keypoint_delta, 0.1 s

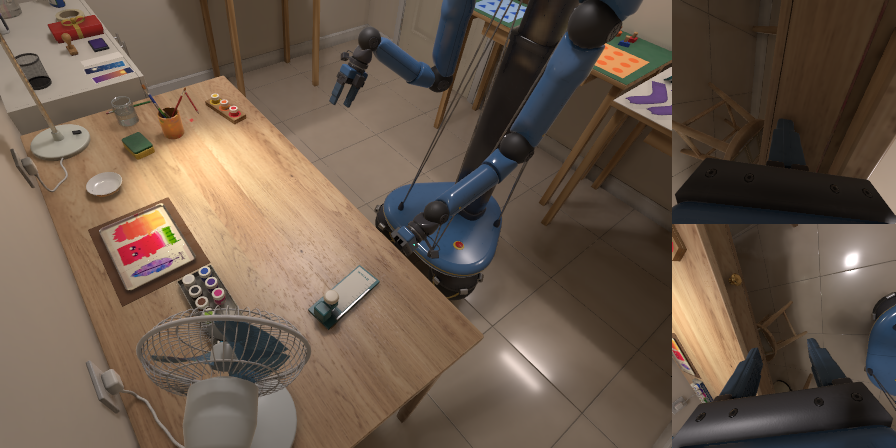R 59 815 1256, -37 88 -28, 71 47 53, 64. L 189 994 690, -72 45 -53, -36 -89 -27, 0. Base. Camera 1656, 4 76 64, 100 -5 0

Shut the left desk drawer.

R501499501500501500500501500 L531489521494487496514529510 B501500500
